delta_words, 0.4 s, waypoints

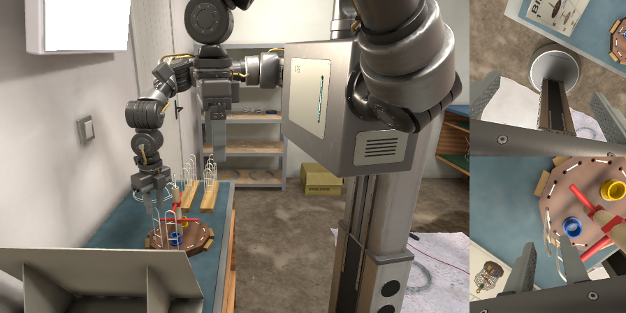R -248 449 793, -1 100 -1, 59 1 81, 29. L -39 165 524, 0 100 0, -19 0 98, 110. Base. Camera 1451, 0 34 94, 100 1 0

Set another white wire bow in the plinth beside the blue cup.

R up 9 away 2 ccw 1 open 2 L right 0 B500500500
